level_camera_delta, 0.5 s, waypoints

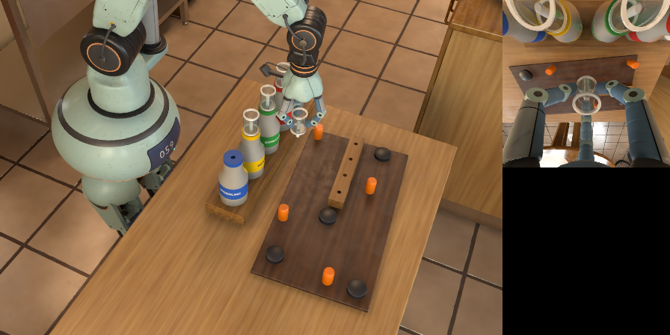R 124 916 935, 1 100 0, 83 -1 56, 32, tips 0 -23 146, 21 12 146, -21 12 146. Base. Camera 1145, 1 76 65, 100 -1 0

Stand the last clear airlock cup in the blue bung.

R367463425500500501485t500509496i488494494m511493495 B500500500
